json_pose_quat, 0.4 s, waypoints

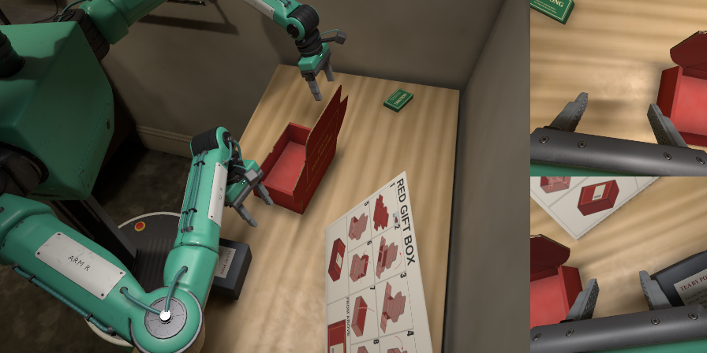R 526 -116 141, 41 -23 -88, -52 -85 -1, 59. L 706 313 150, 31 -16 -94, -44 -90 1, 85. Base. Camera 618 -581 905, -9 59 -80, 100 3 -8
{"right": {"position": [0.526, -0.116, 0.141], "rotation": [0.059, 0.934, -0.264, 0.234], "gripper": 0.059}, "left": {"position": [0.706, 0.313, 0.150], "rotation": [0.043, 0.959, -0.220, 0.173], "gripper": 0.085}, "base": [0.000, 0.000, 0.000]}

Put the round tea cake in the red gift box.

{"right": {"position": [0.477, -0.227, 0.139], "rotation": [0.048, 0.929, -0.325, 0.169], "gripper": 0.074}, "left": {"position": [0.706, 0.316, 0.151], "rotation": [0.040, 0.960, -0.221, 0.170]}}
